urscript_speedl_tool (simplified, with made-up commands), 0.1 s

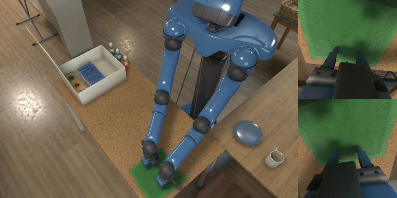R -21 1381 528, 0 100 0, -81 0 -58, 60. L 62 1381 412, 0 100 0, 81 0 58, 60. Base. Camera 1408, -2 81 59, 100 2 0

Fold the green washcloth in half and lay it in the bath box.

right: speedl(in_tool([0.000, 0.000, 0.000, 0.00, 0.00, 0.00]), a=5)
right: rq_move(93)
left: speedl(in_tool([0.000, 0.000, 0.000, 0.00, 0.00, 0.00]), a=5)
left: rq_move(93)
set_base([0.000, 0.000, 0.00])
